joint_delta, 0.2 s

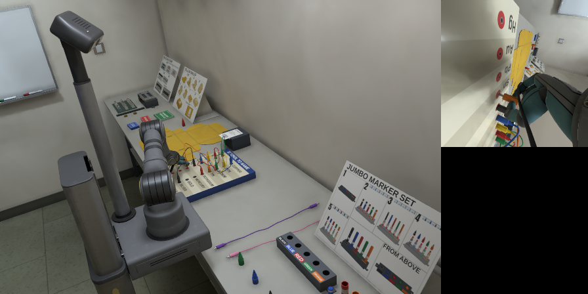R joints -74 63 -1 79 -131 29 84, 321 568 68, 79 7 -61, -9 100 0, 2, tips 14 28 90, 16 47 92, 5 38 53. Torso joints 588. Base. Camera -108 -1091 981, 31 84 -45, 90 -41 -14

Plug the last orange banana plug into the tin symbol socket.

R509507508496496486508498t502517491i503484489m500500500 B500500500
